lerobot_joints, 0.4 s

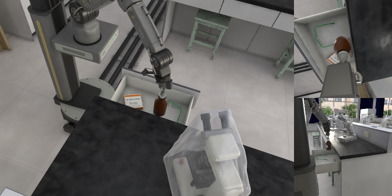R joints 22 42 -10 83 10 42 -35, 593 -290 270, 23 -12 -97, -2 -99 12, 0. Torso joints 435. Camera 649 -979 1094, -12 61 -78, 95 30 9
{"j1.pos": 22.3, "j2.pos": 41.7, "j3.pos": -9.6, "j4.pos": 82.6, "j5.pos": 10.3, "j6.pos": 41.6, "j7.pos": -35.3, "grip.pos": 0, "t1.pos": 435.1}

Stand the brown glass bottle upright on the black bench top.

{"j1.pos": 21.8, "j2.pos": 36.5, "j3.pos": -10.4, "j4.pos": 79.3, "j5.pos": 9.0, "j6.pos": 49.8, "j7.pos": -34.2, "grip.pos": 0, "t1.pos": 435.2}
